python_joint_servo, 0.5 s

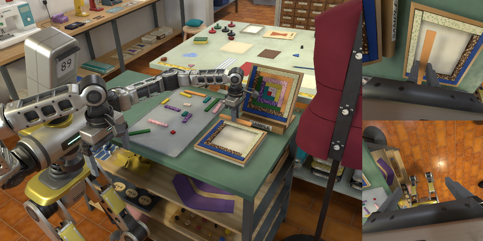R joints 150 17 -119 79 -35 98 -130, 396 -86 369, 0 0 -100, 0 -100 0, 110. L joints 90 73 -82 55 85 -96 -18, 426 605 98, 0 0 -100, 0 -100 0, 18. Torso joints 321. Base. Camera 964 -504 927, -50 66 -56, 82 56 -8
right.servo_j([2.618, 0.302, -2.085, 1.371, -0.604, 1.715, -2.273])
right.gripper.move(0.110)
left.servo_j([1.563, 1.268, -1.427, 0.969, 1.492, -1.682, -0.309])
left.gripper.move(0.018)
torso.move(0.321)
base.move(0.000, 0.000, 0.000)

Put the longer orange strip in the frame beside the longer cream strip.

right.servo_j([2.616, 0.301, -2.086, 1.368, -0.604, 1.715, -2.275])
left.servo_j([1.563, 1.266, -1.427, 0.965, 1.492, -1.682, -0.310])
left.gripper.move(0.000)
base.move(0.022, 0.000, 0.000)
